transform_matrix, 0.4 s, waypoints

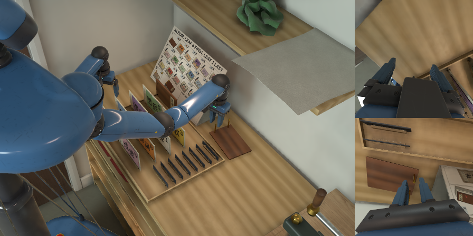R 650 -424 881, 0 0 -100, 20 98 0, 30. L 597 125 866, 0 0 -100, 26 -96 0, 94. Base. Camera -505 -810 2136, 62 31 -72, 46 -89 1
right matrix: -0.980 0.199 -0.001 0.650 0.199 0.980 -0.001 -0.424 0.001 -0.001 -1.000 0.881; gripper: 0.030
left matrix: 0.965 0.263 0.002 0.597 0.263 -0.965 -0.001 0.125 0.002 0.002 -1.000 0.866; gripper: 0.094
base: 0.000 0.000 0.000

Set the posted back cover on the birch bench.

right matrix: -0.980 0.199 -0.002 0.651 0.199 0.980 0.000 -0.424 0.002 -0.001 -1.000 0.832
left matrix: 0.965 0.263 0.003 0.597 0.263 -0.965 -0.002 0.125 0.002 0.002 -1.000 0.865
